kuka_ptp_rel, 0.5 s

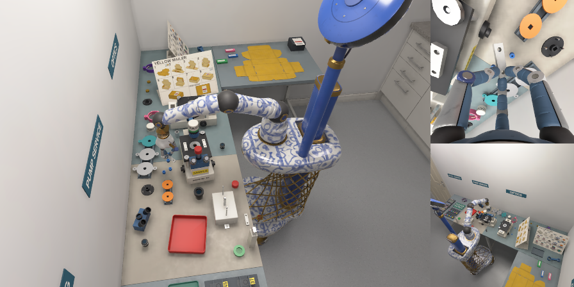R joints -23 54 -34 72 30 63 -22, 633 37 952, 0 -1 -100, 99 14 0, 11, tips 0 -13 145, 12 7 146, -11 7 145. Torso joints 592. Base. Camera 507 998 2093, -9 -66 -75, -99 13 0

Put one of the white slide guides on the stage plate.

PTP_REL {A1 0.76, A2 -2.93, A3 1.05, A4 -1.48, A5 -2.97, A6 3.17, A7 -6.48}
GRIP(0.0)
SET_index({index_x -1.5, index_y 0.2, index_z -1.0})
